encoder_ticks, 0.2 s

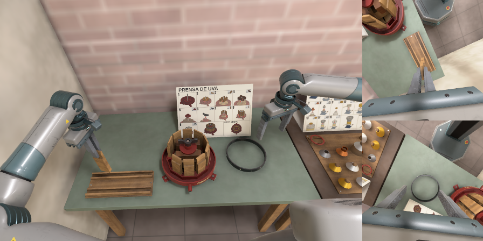R joints 110 43 -98 112 106 -90 54, 546 -209 249, 0 0 -100, -24 97 0, 108. L joints 118 70 -102 96 -80 103 -89, 541 519 286, 1 1 -100, -91 41 0, 9. Torso joints 650. Base. Camera 30 228 925, 70 -7 -71, -15 -99 -5
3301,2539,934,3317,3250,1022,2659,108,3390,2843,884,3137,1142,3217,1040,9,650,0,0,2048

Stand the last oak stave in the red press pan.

3301,2539,934,3318,3250,1022,2659,108,3421,2757,913,3151,1209,3248,981,0,650,0,0,2048
